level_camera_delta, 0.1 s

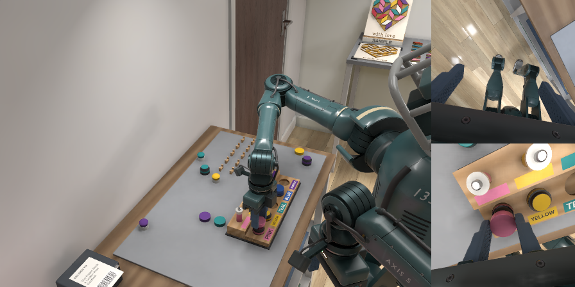R 105 838 837, 0 100 0, 59 0 81, 35. L 188 626 443, 0 100 0, -27 0 96, 110. Base. Camera 913, -1 56 83, 100 3 0

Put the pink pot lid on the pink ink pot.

R500510500500500500465 L500500500
